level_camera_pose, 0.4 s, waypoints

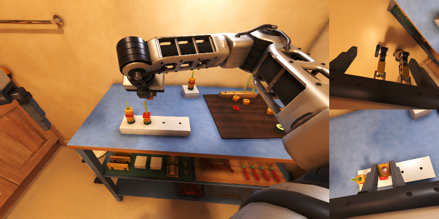R -53 252 387, 3 79 62, 100 0 -6, 25. L -310 202 160, 0 100 0, 90 0 44, 110. Camera 1255, 0 65 76, 100 0 0
R487563347503579562600500494025 L422550290500600500590500544110

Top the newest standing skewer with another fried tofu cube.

R482563345503579562600500495024
